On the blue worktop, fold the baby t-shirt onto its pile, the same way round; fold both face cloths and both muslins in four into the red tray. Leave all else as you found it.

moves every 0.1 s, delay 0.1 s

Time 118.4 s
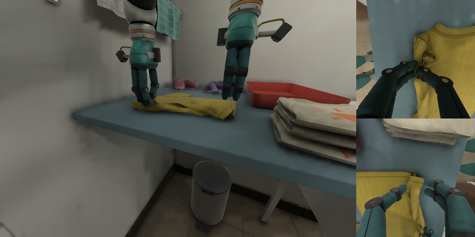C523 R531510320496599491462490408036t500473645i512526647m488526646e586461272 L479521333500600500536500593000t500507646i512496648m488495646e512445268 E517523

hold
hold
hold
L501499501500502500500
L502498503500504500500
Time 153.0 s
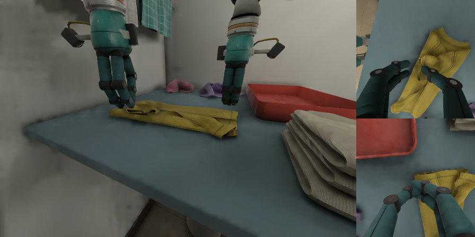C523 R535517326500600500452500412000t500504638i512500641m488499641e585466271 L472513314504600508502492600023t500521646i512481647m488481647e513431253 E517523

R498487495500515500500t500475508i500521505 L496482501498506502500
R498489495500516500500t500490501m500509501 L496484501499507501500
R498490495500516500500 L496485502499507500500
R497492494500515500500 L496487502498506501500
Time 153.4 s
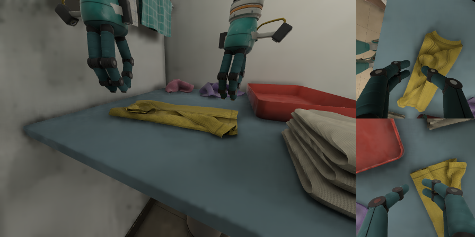C523 R534510324500600500433500426028t500477646i512522646m488522646e586462271 L470505314503600505511495599023t500521646i512481647m488481647e511427253 E517523

R497493493500515500500 L496488502498506501500
R497494492500516501500 L497490502498507501500e499499503
R497495492500516501500 L497491502499507501500e501504503
R497497491500516500500 L497493502499507501500
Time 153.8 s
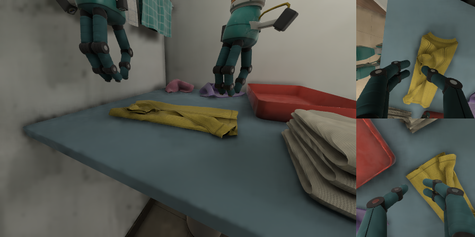C523 R533508321500600500417500444030t500476646i512523646m488523646e587461271 L468500315502600502521497598023t500521646i512481647m488481647e510425255 E517523

R496498490500515500500 L498495503498506501500
R497498492500512500500 L499497502498505501500
R498499494499509500500 L499499501499504501500
R499499497499505500500 L499500501
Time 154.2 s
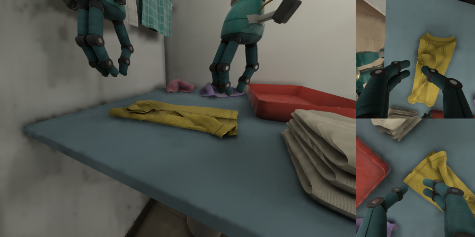C523 R531507317500600500407500463030t500476646i512523646m488523646e588461270 L468498316500600500530500595023t500521646i512481647m488481647e510426256 E517523

hold
hold
hold
R500501499500503500500t500499500i500501500m500501500 L500498499500501500500
R499502499501507500500 L499495497
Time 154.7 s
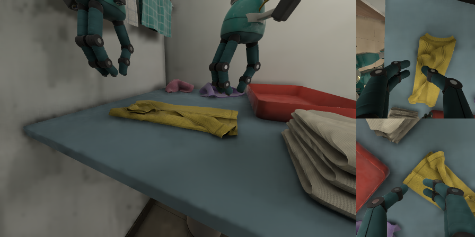C523 R531506317500600500407500464030t500476646i512523646m488523646e588461270 L467498316500600500530500595023t500521646i512481647m488481647e510425257 E517523

R499503498501512500500 L497493495500502500500
R499504497500515500500 L496491493500502500500e502501496
R499505497500516500500 L496490492500502500500e502502496
R499506497500516501500 L495491491500502500500e502502496
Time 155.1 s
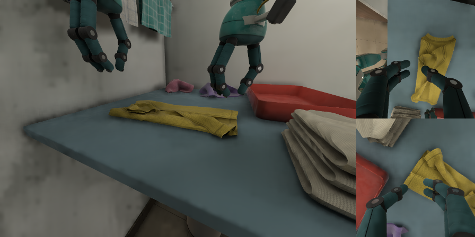C523 R531508316500600500402500480032t500475646i512524646m488524646e589462270 L466495314500600500533500595023t500521646i512481647m488481647e510425255 E517523

R499508497500516501500 L494491491500502500500e501500496
R499507497500516500500 L494489491500503500500
R499508497500516500500 L494489490
R499509497500516500500e501501499 L493490489500502500500
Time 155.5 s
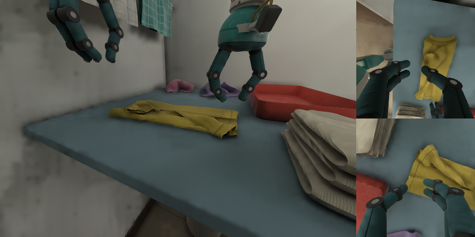C523 R530511315500600500400500507032t500475646i512524646m488524646e589464270 L463490310500600500536500593023t500521646i512481647m488481647e510424252 E517523

R499510497500514500500 L493490488500503500500e501499495
R499511497500512501500 L492489488e502503497
R499514497500511501500 L491490487499502500500e501500497
R499514498500511501500 L491490486499503500500
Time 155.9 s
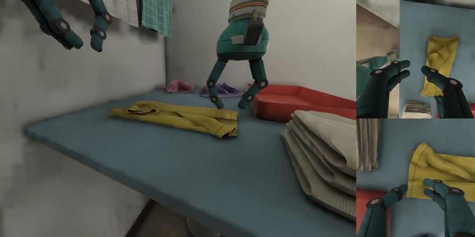C523 R530515314500600500403500526032t500475646i512524646m488524646e590465269 L460486306500600501539499592023t500521646i512481647m488481647e511424251 E517523

R499513498500507501500 L492490485
R500515499500503501500 L493492485500501500500e502501494
R500512500501501501500 L494493488e503504497
R500509500 L496495491e503506499
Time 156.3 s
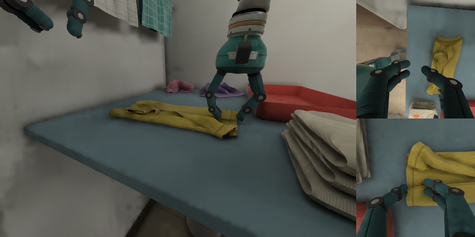C523 R529522313498600501407498536032t500475646i512524646m488524646e591470268 L456482299500600500542499591023t500521646i512481647m488481647e511423248 E517523

R500504500500500501500
hold
R501502500500500500500m500501501
hold
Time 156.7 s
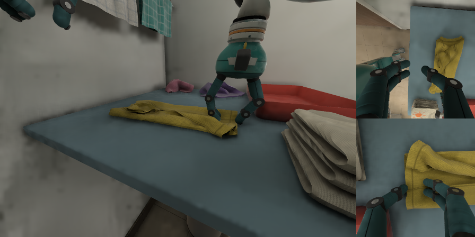C523 R529523313497600501407497537031t500475646i512523646m488523646e592470268 L456481297500600500542500591023t500521646i512481647m488481647e511424248 E517523

L500500500
Rm500501501
L500500501500501500500
L499499501
hold
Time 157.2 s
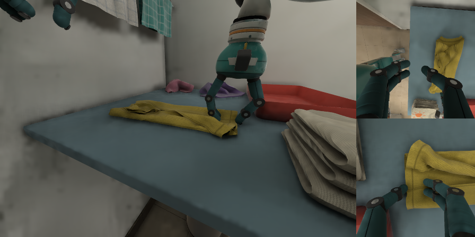C523 R529523313497600502407497537031t500475646i512524646m488524646e592470268 L456481297500600500543500590023t500521646i512481647m488481647e511424248 E517523

Rm500501501
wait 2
R499502500t500505500i500496501m500496501
R498502501i500496500
R497502501t500505500i500495500m500495500
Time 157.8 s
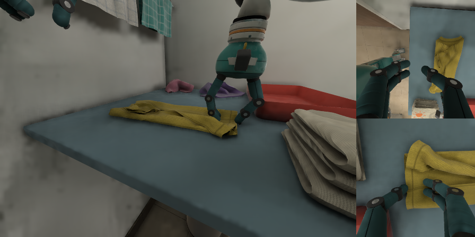C523 R529523313497600502407497537026t500478646i512521647m488521647e591470268 L455480297500600500543500590023t500521646i512481647m488481647e511424248 E517523

R497503501t500505500i500494500m500495500
R498503501t500505500m500495500
R498502501t500505500i500495500
R498502501t500505500i500495500m500496501
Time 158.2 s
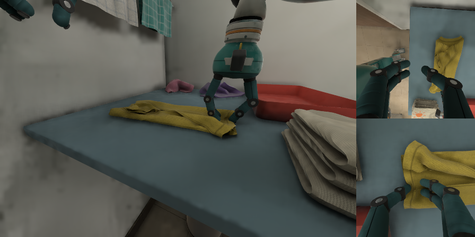C523 R528523314497600502407497537015t500483646i512516647m488516646e590470269 L455480297500600500543500590023t500521646i512481647m488481647e511424248 E517523

R497502501t500505500i500495500m500496501
R497502501t500506500i500495500m500496501
R498503501t500506500i500495500m500496500
R498503501t500506500i500495500m500496500
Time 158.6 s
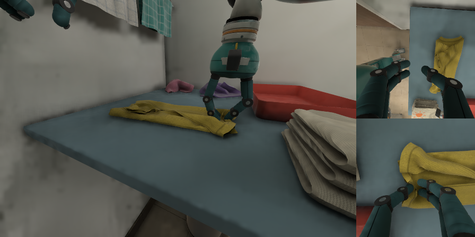C523 R526523314497600502407497537005t500489646i512510647m488511646e589470270 L455480297500600500543500590023t500521646i512481647m488481647e511424248 E517523

R498502501t500506500i500495500m500496501
Rt500507499i500494499m500496500
Rt500502499i500494500m500496501
Ri500494500m500495500
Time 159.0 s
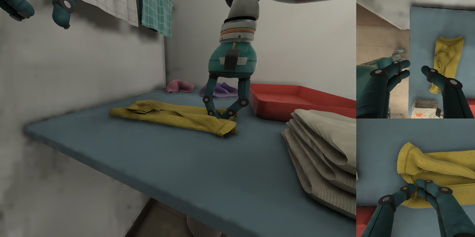C523 R526523315497600502407497537000t500492647i512507647m488508647e588470270 L455480297500600500543500590023t500521646i512481647m488481647e511424248 E517523

Ri500494500m500499500
Rt500514494i500491495m500492496
Rt500526486i500484490m500484491
Rt500533479i500477485m500478487
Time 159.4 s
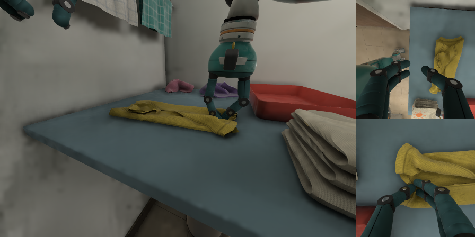C523 R526523315497600502407497537000t500492646i512504647m488506646e588470270 L455480297500600500543500590023t500521646i512481647m488481647e511424248 E517523

R501503500i500478487m500478488
hold
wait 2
R499498500
R498492501499500499500
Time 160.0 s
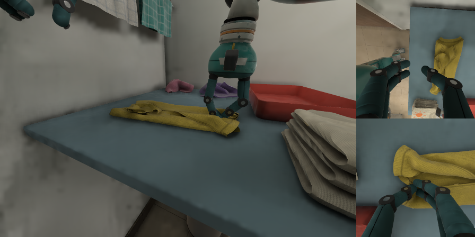C523 R526522315497600501407497537000t500495645i512503646m488506646e588470270 L455480297500600500543500590023t500521646i512481647m488481647e511424248 E517523

R495486503499500498500
R492481503499500498500t500529481 L500500500
R490480503499500497500
R489481504499500497500
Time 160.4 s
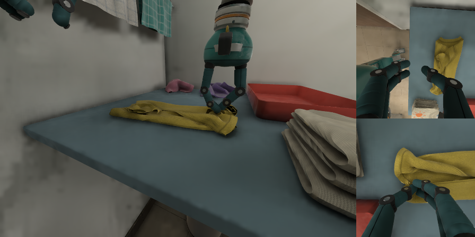C523 R523515316501600500407501537000t500495645i512502646m488506646e583465273 L455480297500600500543500590023t500521646i512481647m488481647e511424248 E517523

R487482506499500497500
R486482506498500496500
R485483506498500496500
R484485507499500496500
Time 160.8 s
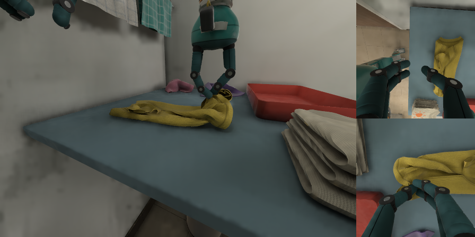C523 R518508318505600497407506537000t500495645i512502646m488506646e576461275 L455480297500600500543500590023t500521646i512481647m488481647e511424248 E517523

R483486507499500497500e474485505
R483488507499500497500e475482503
R483489507e476481502
R482490507e477485501
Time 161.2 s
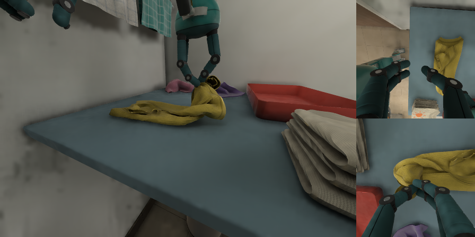C523 R509502321510599495407511536000t500495645i512502646m488506646e562453278 L455480297500600500543500590023t500521646i512481647m488481647e511424248 E517523

R481490508
R481492507500500499500
R484494506
R488496504
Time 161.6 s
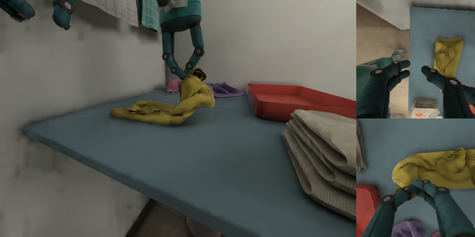C523 R502499324511599495408512536000t500495645i512502646m488506646e552450278 L455481297500600500543500590023t500521646i512481647m488481647e511424248 E517523

R494498502
hold
hold
hold
hold
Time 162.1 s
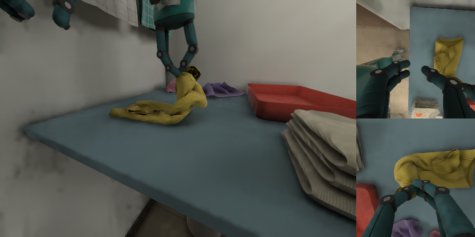C523 R500498325511599495408512536000t500495645i512502646m488506646e550450278 L455481297500600500543500590023t500521646i512481647m488481647e511424248 E517523

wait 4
R497500502500502500500
R494500504501505501500
R490500505502508502500
R488500507502509503500
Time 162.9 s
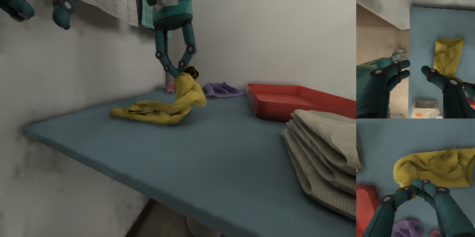C523 R499498325510599495409511540000t500495645i512502646m488506646e548450278 L455481297500600500543500590023t500521646i512481647m488481647e511424248 E517523

R487500507502510503500
R488500507502511503500
R488501506503511504500
R489501506503511504500
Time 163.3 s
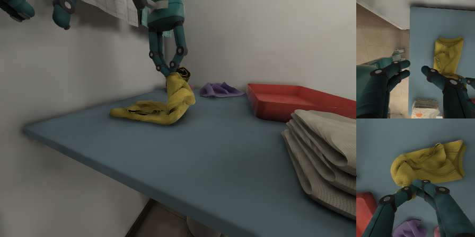C523 R494498328505600497416506553000t500495645i512502646m488506646e543450278 L455481297500600500543500590023t500521646i512481647m488481647e511424248 E517523

R489502506502510504500
R489502506502510504500
R489503506502511504500
R490504506501511505500
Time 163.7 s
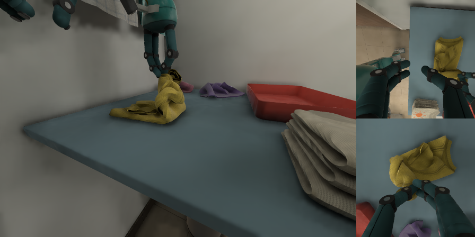C523 R488499331499600501426499568000t500496645i512502646m488506646e540451277 L455481297500600500543500590023t500521646i512481647m488481647e511424248 E517523

R490505506501510505500
R491505506502510504500
R493504505502508503500
R495503503501506503500t500528481
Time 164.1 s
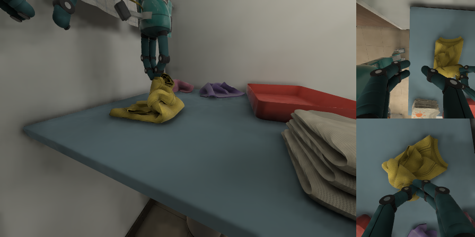C523 R484501334493600503438493578000t500496645i512502646m488506646e538453277 L455481297500600500543500590023t500521646i512481647m488481647e511424248 E517523

R497502501
hold
hold
hold
hold
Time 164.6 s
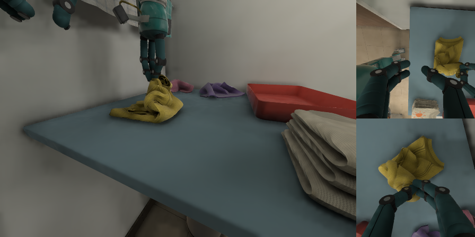C523 R483502335491600504441491580000t500496645i512502646m488506646e539454277 L455481297500600500543500590023t500521646i512481647m488481647e511424248 E517523

hold
R505497497500497499500
R510495494500493498500
R516493491499489497500e517493502
R520493489498486496500
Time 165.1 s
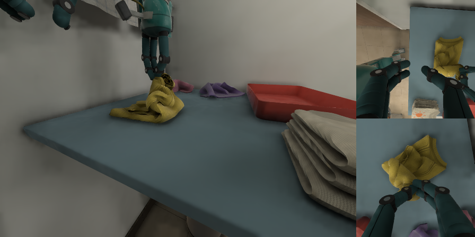C523 R486501333493600504435492576000t500496645i512502646m488506646e541453278 L455481297500600500543500590023t500521646i512481647m488481647e511424248 E517523

R522494488498484495500
R522497488499484495500
R523499488499486497500
R523501489499488498500
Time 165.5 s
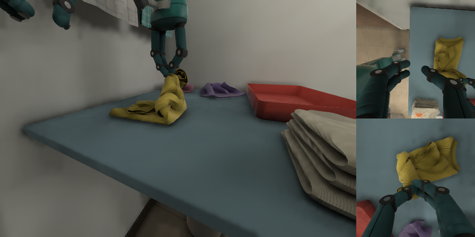C523 R495498328499600501419498559000t500496645i512501646m488506646e551451278 L455480297500600500543500590023t500521646i512481647m488481647e511424248 E517523

R524504489499490499500
R524508489499492499500
R524511489499492500500e529504497
R523512490500492500500
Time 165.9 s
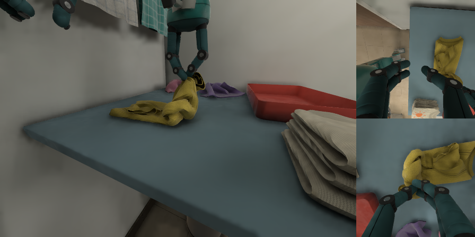C523 R506501323500600500412500547000t500496645i512501645m488507646e563453278 L455480297500600500543500590023t500521646i512481647m488481647e511424248 E517523

R523513491500492500500
R521514491499493500500
R520516492
R519518493500499501500
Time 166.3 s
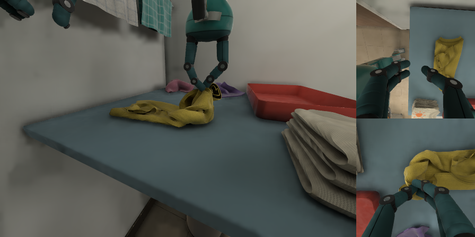C523 R516507318500600500407500537000t500496645i512501645m488507646e577457275 L455480297500600500543500590023t500521646i512481647m488481647e511423248 E517523

R518520493501500502500
R517521493
R517521493501500501500
R516520494501500502500
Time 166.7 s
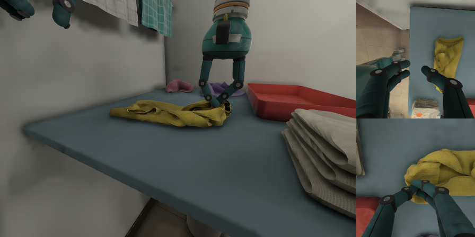C523 R523515316498600501407498537000t500496645i512501645m488506646e585461272 L455480297500600500543500590023t500521646i512481647m488481647e511423248 E517523

R513517495
R510512497500500501500
R505506499
hold
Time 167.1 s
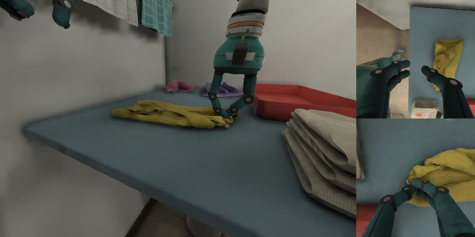C523 R528521314496600502407495537000t500496645i512501645m488506646e592466268 L455480297500600500543500590023t500521646i512481647m488481647e511423248 E517523

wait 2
R501500499i500482489m500478489
R502500499t500518488i500490493m500486493
R503501499t500499497i500507499m500502498
Rt500485501i500517501m500513501
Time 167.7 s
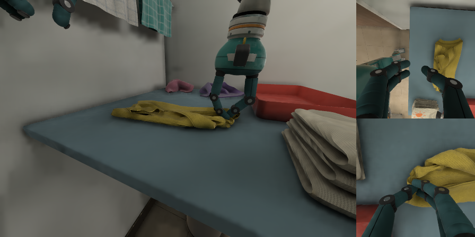C523 R529521314496600502407495537000t500496645i512501645m488507646e592466268 L455480297500600500543500590023t500521646i512481647m488481647e511424248 E517523

R502500499t500482501i500521502m500515501
R502500499t500483502i500518502m500515502
R502500499t500492501i500508501m500507501
R502500499t500498500m500502500
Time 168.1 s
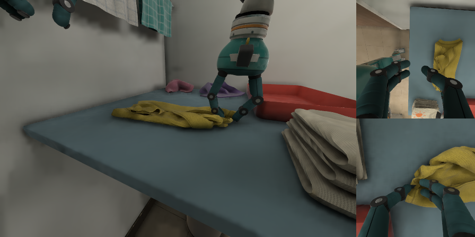C523 R530522313496600502407495537022t500480645i512519646m488519646e593466268 L455480297500600500543500590023t500521646i512481647m488481647e511424248 E517523

R502500499m500499500
R502501499
Rt500501500
hold
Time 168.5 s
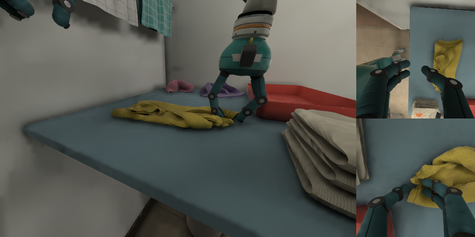C523 R530522313496600502407495537026t500478646i512521647m488521647e594466267 L455480297500600500543500590023t500521646i512481647m488481647e511424248 E517523

hold
R500493500500498500500
R499485500500495500500
R499481500500492500500
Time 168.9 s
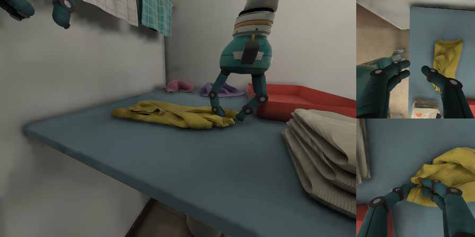C523 R530520313496600502406495535025t500479646i512521647m488521647e594466267 L455480297500600500543500590023t500521646i512481647m488481647e511424248 E517523

R498481499500490500500
R498486498500487499500
R497490498501484499500e497491501
R496493498500483499500
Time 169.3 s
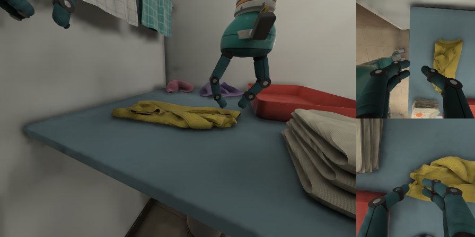C523 R529512312496600502401496515025t500479646i512521647m488521647e593461268 L455480297500600500543500590023t500521646i512481647m488481647e511424248 E517523

R496494498500484499500
R496495498500484500500
R496494498500483500500
R495495497500483499500
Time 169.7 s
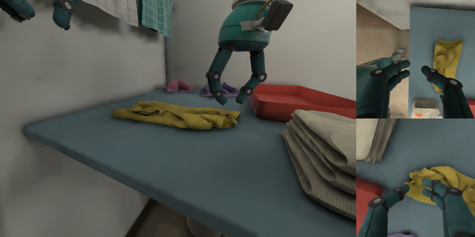C523 R528510311496600501401496489025t500479646i512521647m488521647e592460268 L455481297500600500543500590023t500521646i512481647m488481647e511424248 E517523

R494496497500483499500
R493496497500483499500
R494497496500483499500
R494497496500483499500
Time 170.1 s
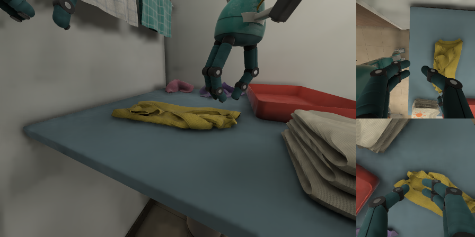C523 R525508310497600500406498467025t500479646i512521647m488521647e590459269 L455481297500600500543500590023t500521646i512481647m488481647e511424248 E517523

R493497496500484499500
R491498496500484500500
R491498496500483500500
R492498496500483499500
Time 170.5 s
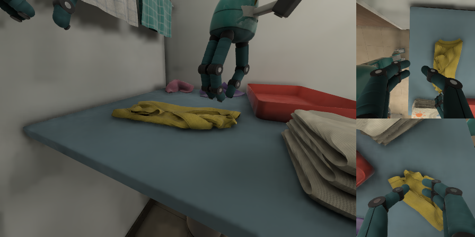C523 R522507308498600500417498445025t500479646i512521647m488521647e588459270 L455481297500600500543500590023t500521646i512481647m488481647e511424248 E517523

R491499495500483499500e493495503
R490499494500483499500
R490499495500484499500
R492500496500487500500
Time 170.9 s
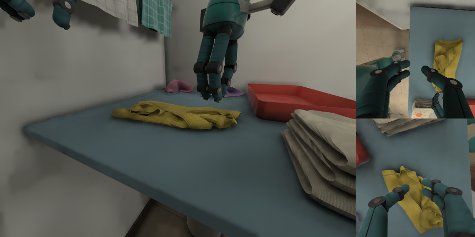C523 R518507306500600500434499425025t500479646i512521647m488521647e585458272 L455481297500600500543500590023t500521646i512481647m488481647e511424248 E517523

R494500497500491500500
R497500498500495500500
hold
R500500500
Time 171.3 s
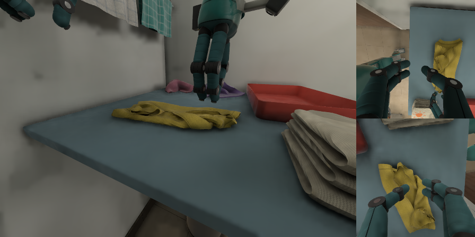C523 R516507305500600500443500418025t500479646i512521647m488521647e583458272 L455481297500600500543500590023t500521646i512481647m488481647e511424248 E517523

hold
Rt500496500i500504500m500504500
R499500501500502500500t500487500i500512500m500513500
R497500502500505500500t500479500i500520500m500521500
R495500504501509500500t500474500i500525500m500526500
R494500505501511500500t500473500i500528500m500528500
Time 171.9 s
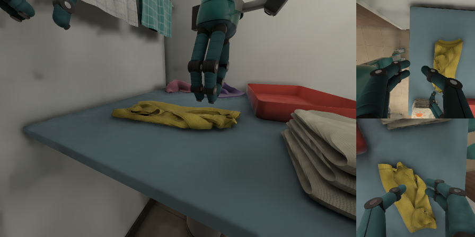C523 R515507305500600500440500420045t500468646i512530647m488530647e582458273 L455481297500600500543500590023t500521646i512481647m488481647e511424248 E517523

R494500505500511500500t500472500i500529500m500528500
R494500505500512500500t500479500m500520500
R494500505500512500500i500515499m500515499
R493500505500512500500t500491499
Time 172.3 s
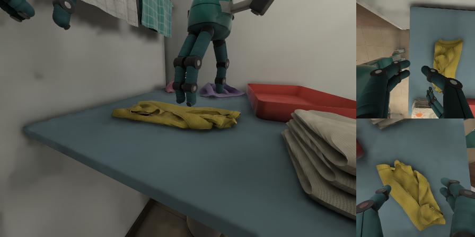C523 R512507308500600500426500433114t500433646i512565647m488565647e579458274 L455481297500600500543500590023t500521646i512481647m488481647e511424248 E517523

R493500505500512500500
R494500506500512500500t500497500
R494500506500511500500t500501500
R493500505500511500500t500501500
